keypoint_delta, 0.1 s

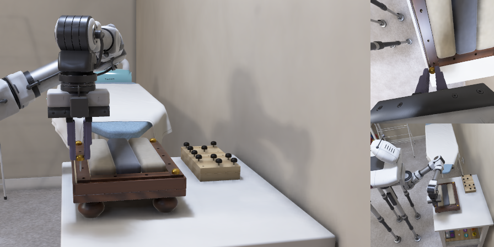R -196 248 896, 0 100 0, 97 0 24, 15. Base. Camera 384, 0 20 98, 100 -2 0

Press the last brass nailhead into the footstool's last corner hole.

R501500500514501504485501497
